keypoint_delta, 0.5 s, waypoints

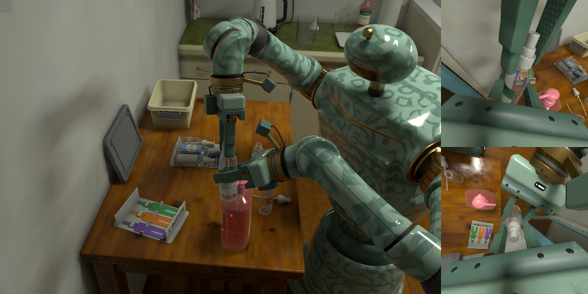R 20 499 653, 2 95 -32, 21 -32 -93, 33. L 17 558 638, -81 49 32, 49 26 83, 36. Base. Camera 1618, 1 60 80, 100 -1 0

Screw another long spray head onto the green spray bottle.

R500501501523494486477503512 L500500500498499496502501504 B500500500
